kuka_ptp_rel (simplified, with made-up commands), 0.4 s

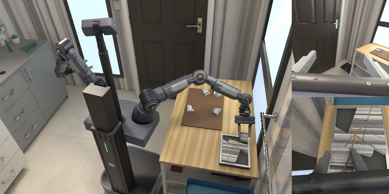R joints 46 61 -57 49 3 65 -85, 153 -788 843, -60 -19 -77, -29 96 0, 47. L joints 98 9 15 117 62 99 34, 275 413 1075, 83 -56 -7, -56 -83 2, 110. Torso joints 499. Base. Camera -982 -775 2060, 67 38 -64, 42 -90 -10

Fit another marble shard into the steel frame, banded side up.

R: PTP_REL {A1 0.96, A2 0.93, A3 0.16, A4 -1.61, A5 0.16, A6 0.96, A7 0.59}
R: GRIP(37.3)
